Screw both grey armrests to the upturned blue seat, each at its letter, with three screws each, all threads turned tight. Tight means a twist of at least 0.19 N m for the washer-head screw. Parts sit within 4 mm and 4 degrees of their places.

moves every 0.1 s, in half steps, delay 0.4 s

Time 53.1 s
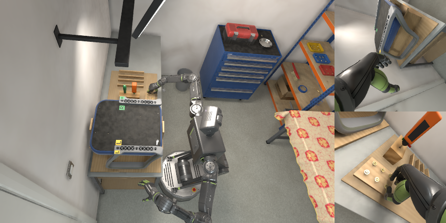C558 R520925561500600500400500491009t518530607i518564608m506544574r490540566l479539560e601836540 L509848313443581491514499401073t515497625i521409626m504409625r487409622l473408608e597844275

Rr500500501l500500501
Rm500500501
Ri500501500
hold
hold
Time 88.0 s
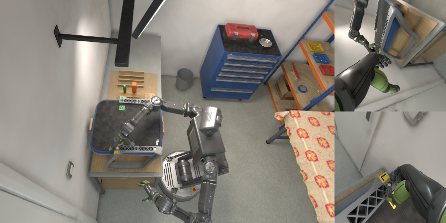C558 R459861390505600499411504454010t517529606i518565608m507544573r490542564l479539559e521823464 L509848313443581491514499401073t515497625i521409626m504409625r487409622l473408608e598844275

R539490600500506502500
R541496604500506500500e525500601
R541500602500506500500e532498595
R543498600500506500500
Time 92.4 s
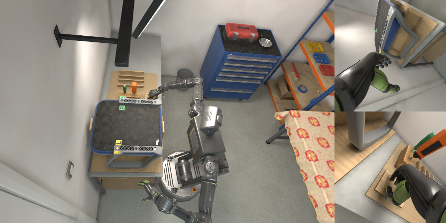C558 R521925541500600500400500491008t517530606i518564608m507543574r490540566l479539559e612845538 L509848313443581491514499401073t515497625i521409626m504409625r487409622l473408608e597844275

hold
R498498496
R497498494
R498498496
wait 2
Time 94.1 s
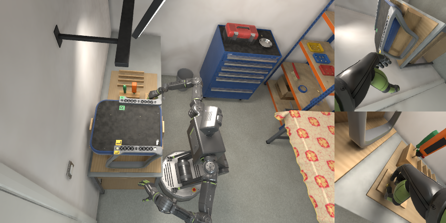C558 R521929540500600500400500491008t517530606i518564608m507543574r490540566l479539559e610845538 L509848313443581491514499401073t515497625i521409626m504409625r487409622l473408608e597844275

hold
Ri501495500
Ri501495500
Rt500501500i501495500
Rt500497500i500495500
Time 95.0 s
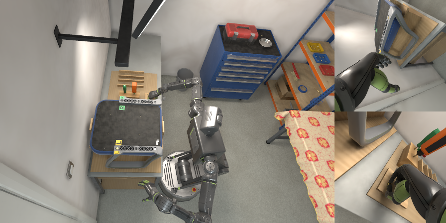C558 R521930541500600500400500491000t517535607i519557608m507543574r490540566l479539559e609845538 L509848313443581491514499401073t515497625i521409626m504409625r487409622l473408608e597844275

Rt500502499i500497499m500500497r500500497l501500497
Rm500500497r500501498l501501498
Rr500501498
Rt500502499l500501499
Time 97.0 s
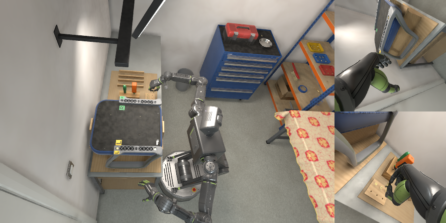C558 R521886541499600500400499491000t518534606i519555608m507543568r490541561l479540555e619842537 L509848313443581491514499401073t515497625i521409626m504409625r487409622l473408608e597844275

R485428422
R484444408500496500500
R481462400500496500500
R479478394500496500500m500500501
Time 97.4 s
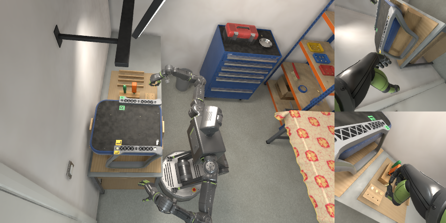C558 R520863536499600500400499491000t518534606i519555608m507544567r490542560l478540554e613841538 L509847313443581491514499401073t515497625i521409626m504409625r487409622l473408608e598843275

R479490392500496500500
R479496392498496500500
R479498392498494500500m500500499
R479498392m499500500
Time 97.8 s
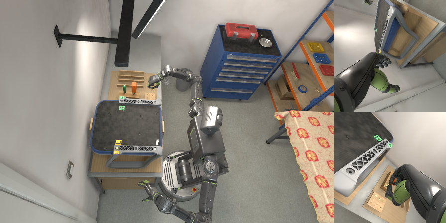C558 R516851518500600500401500488000t518534606i519555608m507544566r490541559l478540554e604837539 L509848313443581491514498401073t515497625i521409626m504409625r487409622l473408608e598843275

R481498392500496500500
R481498392500494502500m500500501r500500501l501500501
R481498392498494502500
R481498392498496500500e405480459
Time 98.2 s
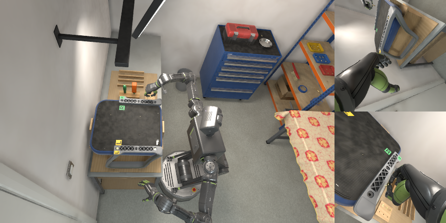C558 R512850495500600500401500485000t518534606i519555608m507544567r490541559l478540554e590834539 L509848313443581491514498401073t515497625i521409626m504409625r487409622l473408608e598843275

R481498392500496500500e406474451
R481496392500496500500
R483496394500496500500
R481498394500496502500
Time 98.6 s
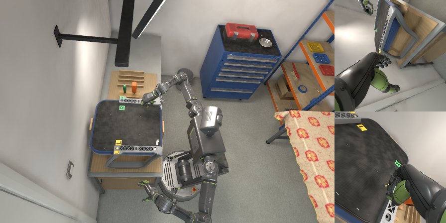C558 R507850472500600500402500481000t518534606i519555608m506544567r490541560l479540554e571831534 L509848313443581491514498401073t515497625i521409626m504409625r487409622l473408608e598843275

R481500394498496502500
R483500392498494500500
R483498394e437478414
R481498394500496502500
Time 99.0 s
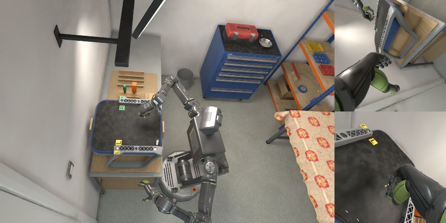C558 R502850449500600500402500479000t518534606i519555608m507544568r490541560l479540555e551826522 L508848313443581491514499401073t515497625i521409626m504409625r487409622l473408608e597844275

R481498396500494502500
R483498396
R485498400498496500500
R484498406498496502500
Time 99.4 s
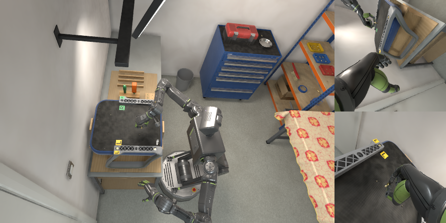C558 R498850425501600500403501475000t518534606i519555608m507544568r490541560l479540555e535822504 L509848313443581491514499401073t515497625i521409626m504409625r487409622l473408608e597844275

R489504425e484492430
R497512447500498502500
R500510474
R501504492
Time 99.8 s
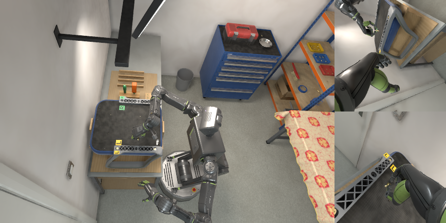C558 R493850403501600500404501472000t518534606i519555608m507544568r490541560l479540555e526819484 L509848313443581491514499401073t515497625i521409626m504409625r487409622l473408608e597844275

hold
hold
hold
hold
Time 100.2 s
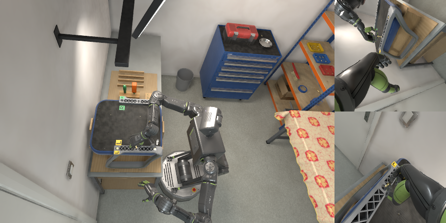C558 R492852390500600500404500470000t518534606i519555608m507544568r490541560l479540555e523818472 L509848313443581491514499401073t515497625i521409626m504409625r487409622l473408608e597844275

hold
R504498504
R503498508
hold
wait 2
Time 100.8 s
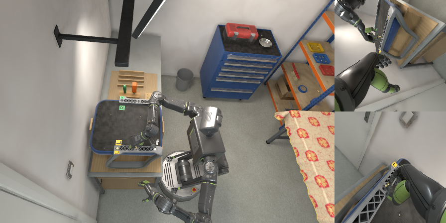C558 R491852390500600500404500471000t518534606i519555608m507544568r490541560l479540555e523818472 L509848313443581491514499401073t515497625i521409626m504409625r487409622l473408608e597844275

hold
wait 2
R504502504498500496500
R504508504499500494500
R502510504499500494500
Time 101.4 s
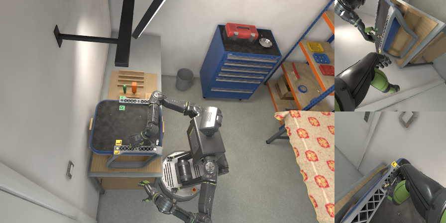C558 R492852390500600500404500471000t518534606i519555608m507544568r490541560l479540555e523819473 L509848313443581491514499401073t515497625i521409626m504409625r487409622l473408608e597844275

R500508502498500496500
R502510502
R502512502500500498500
R502514504
R502514502
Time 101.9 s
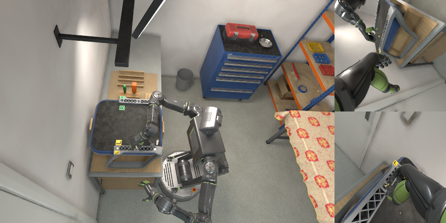C558 R492854391503600499404503471000t518534606i519555608m507544568r490541560l479540555e523820473 L509848313443581491514499401073t515497625i521409626m504409625r487409622l473408608e597844275

R502512502
R504510500
R504508502
R502508502
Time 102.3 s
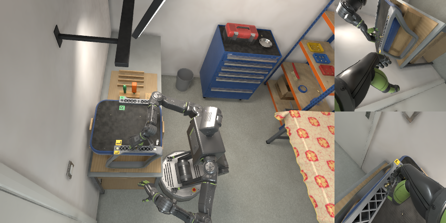C558 R492857391505600499405504471000t518534606i519555608m507544568r490541560l479540555e523822473 L509848313443581491514499401073t515497625i521409626m504409625r487409622l473408608e597844275

R502506502
R502504502
hold
hold
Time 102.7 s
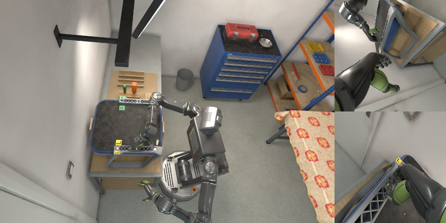C558 R492859390505600499405504471000t518534606i519555608m507544568r490541560l479540555e522823473 L509848313443581491514499401073t515497625i521409626m504409625r487409622l473408608e597844275

hold
hold
hold
R502494502i500497499
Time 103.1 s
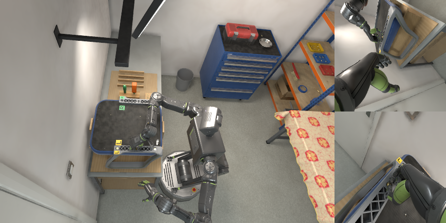C558 R492860390505600499405504471000t518534606i519555607m507544568r490541560l479540555e522824473 L509848313443581491514499401073t515497625i521409626m504409625r487409622l473408608e597844275

R502490502t500503499m500500499r500500499l500500499
R502490504t500502499
R503494506i500498499
R503500506m500500501l500500501
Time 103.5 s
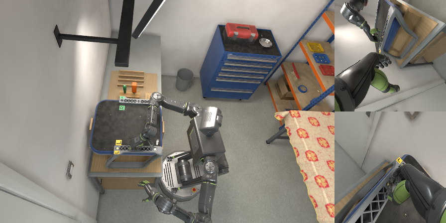C558 R492860390505600499405504471000t518534606i519555607m507544568r490541560l479540555e522824473 L509848313443581491514499401073t515497625i521409626m504409625r487409622l473408608e597844275

R502502504r500500501
R502506504
R502506502
hold
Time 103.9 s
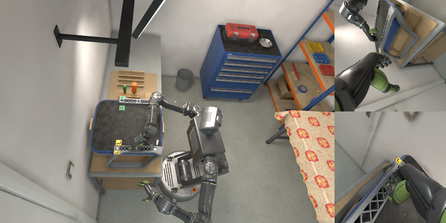C558 R492859391505600499405504471000t518534606i519555608m507544567r490541560l479540554e522823474 L509848313443581491514499401073t515497625i521409626m504409625r487409622l473408608e597844275

hold
hold
hold
hold
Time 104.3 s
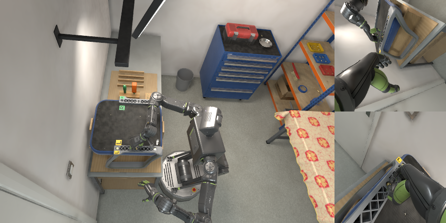C558 R492860391505600499405504471000t518534606i519555608m507544568r490541561l478540555e522824474 L509848313443581491514499401073t515497625i521409626m504409625r487409622l473408608e597844275

R502494504i501497499r500500499
R502490504t500503499m500500499l500500499
R502490502492500499500
R502494500486500499500
R502500500488500499500m500500501l501500500
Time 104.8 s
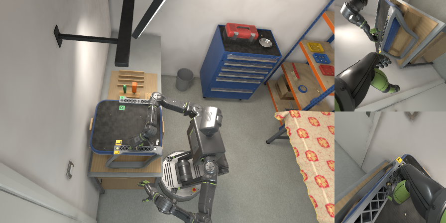C558 R492860391505600499405504471000t518534606i519555608m507544568r490541561l478540555e522824474 L509848313443581491514499401073t515497625i521409626m504409625r487409622l473408608e597844275

R502502500
R502506502r500500501
R502506502
hold
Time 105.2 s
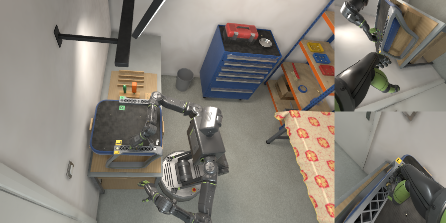C558 R492859391506600493405503470000t517535606i519555608m507544567r490541560l478540554e523825476 L509848313443581491514499401073t515497625i521409626m504409625r487409622l473408608e597844275

hold
hold
hold
R502498502
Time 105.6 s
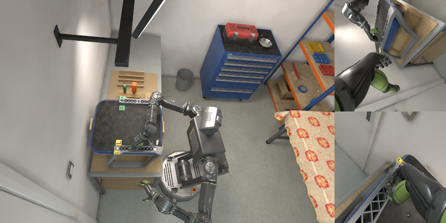C558 R492860390506600492405503470000t517535606i519555608m507544568r490541560l479540554e523826476 L509848313443581491514499401073t515497625i521409626m504409625r487409622l473408608e597844275

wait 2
R502500502
Rt500502499i500498499
R502500502t500501500i500499500
Rt500499500i500501500
Rt500496500i500503500
Rt500494500i500506500
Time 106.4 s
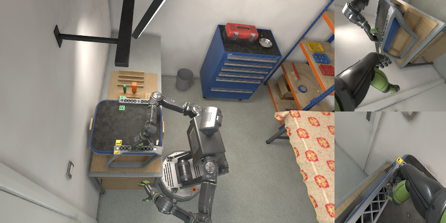C558 R492861390506600492405503470000t517535606i519555608m507544568r490541560l479540554e523826476 L509848313443581491514499401073t515497625i521409626m504409625r487409622l473408608e597844275

Rt500496500i499508500m500500503r500500502l500500502
Rt500499500m500499504r500499503l500499504
Rm500500505r500498503l500499504
Ri499501500r500499503
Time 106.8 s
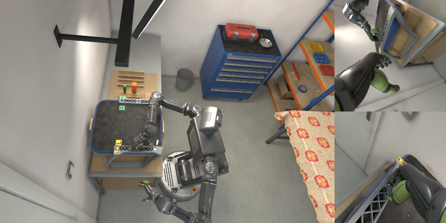C558 R492861390506600492405503470003t517532606i519557608m507544568r490541560l479540554e522826476 L509848313443581491514499401073t515497625i521409626m504409625r487409622l473408608e597844275

Rl500500502
R502494504
R501472506r500500501
R503452516m500500501e505472507
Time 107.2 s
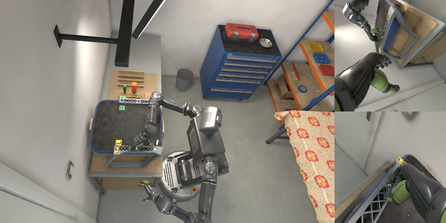C558 R492861390506600492405503470009t517530606i518564608m507544573r491540564l479539558e522826476 L509848313443581491514499401073t515497625i521409626m504409625r487409622l473408608e597844275

R508458547e513476537
R511476581502502502500
R511492603
R510496609500502500500
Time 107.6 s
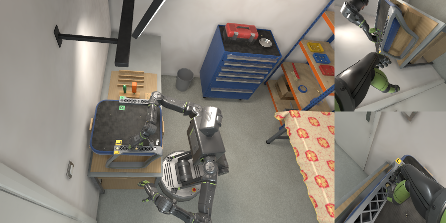C558 R492857391506600492405503470009t517530606i518564608m507544573r491540565l478539560e523825476 L509848313443581491514499401073t515497625i521409626m504409625r487409622l473408608e597844275

R510500609502502500500
R513498608502502500500
R513498608502502500500e557508583
R512498610502502500500e565506582
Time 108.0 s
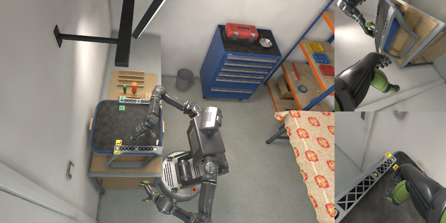C558 R494853408504600493404502471009t517530606i518564608m507544574r491540566l479539560e527823489 L509848313443581491514499401073t515497625i521409626m504409625r487409622l473408608e598844275

R512498610502502500500
R513498608502502500500
R513498608502502500500
R511498607502502500500
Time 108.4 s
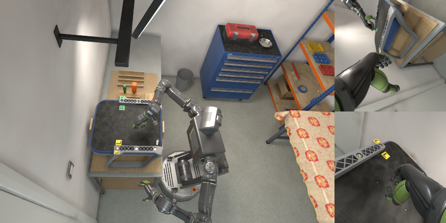C558 R496853431504600494404502473009t517530606i518564608m507544574r491540566l479539560e538826509 L509848313443581491514499401073t515497625i521409626m504409625r487409622l473408608e598844275

R511498607502502500500
R513500608502504500500
R513498608
R513498608502502500500
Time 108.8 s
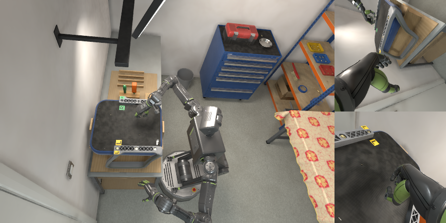C558 R499853454503600495403501474009t517530606i518564608m507544574r491540566l479539560e553829524 L509848313443581491514499401073t515497625i521409626m504409625r487409622l473408608e598844275

R513498608502502500500
R513498606502502502500
R513498606502502502500
R513498606504502500500
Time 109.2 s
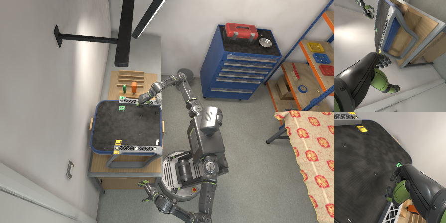C558 R501853477503600495403501476009t517530606i518564608m507544574r491540566l479539560e571832534 L509848313443581491514499401073t515497625i521409626m504409625r487409622l473408608e597844275

R513498608504504500500
R513498606e538508505
R513500608e530508505
R513500606502502500500e522506504
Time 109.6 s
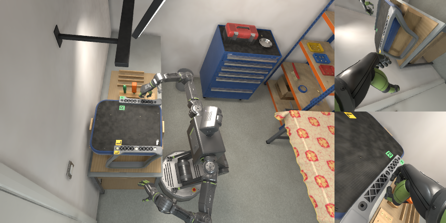C558 R503853500501600496403501478009t517530606i518564608m507544574r491540566l479539560e586834538 L509848313443581491514499401073t515497625i521409626m504409625r487409622l473408608e597844275

R511502603e518504502
R511508603502504500500e514504501
R513520602e512504501
R512536595504504500500
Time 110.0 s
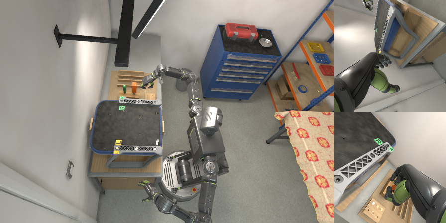C558 R506853523501600497402501479009t517530606i518564608m507544574r491540566l479539560e595835539 L509848313443581491514499401073t515497625i521409626m504409625r487409622l473408608e597844275

R510556585
R508570571502504502500
R507586553502506502500
R505596535
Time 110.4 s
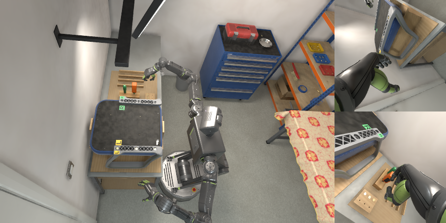C558 R508857545501600498402500482009t517530606i518564608m507544574r491540566l479539560e598836540 L509848313443581491514499401073t515497625i521409626m504409625r487409622l473408608e597844275

R503600516502504500500
R501602506502504500500
R502604500502504500500e500510500 Le502500500
R500602500500504500500
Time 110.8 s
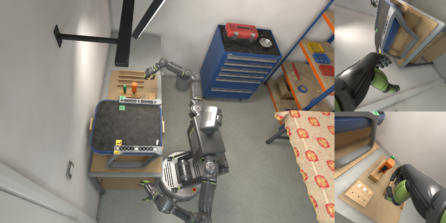C558 R510873559500600499401500485009t517530606i518564608m507544574r491540566l479539560e601836540 L509848313443581491514499401073t515497625i521409626m504409625r487409622l473408608e597844275

R498602498500504502500
R502602498500504500500
R502588498
R500574498502502502500
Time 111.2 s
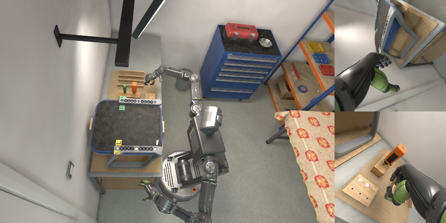C558 R510896561500600500401500488009t517530606i518564608m507544574r491540566l479539560e602837540 L509848313443581491514499401073t515497625i521409626m504409625r487409622l473408608e597844275

R500558498502502502500
R502542498
R500520498
R500504498
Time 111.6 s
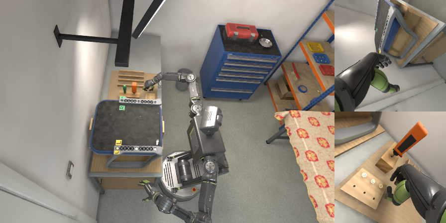C558 R510917561500600499400500490009t517530606i518564608m507544574r491540566l479539560e596838539 L509848313443581491514498401073t515497625i521409626m504409625r487409622l473408608e597844275

hold
hold
hold
hold
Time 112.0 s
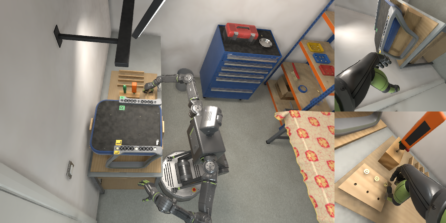C558 R510925561500600500400500491009t517530606i518564608m507544574r491540566l479539560e592839539 L509848313443581491514498401073t515497625i521409626m504409625r487409622l473408608e597844275

R500498496
R501498494
hold
R502496498
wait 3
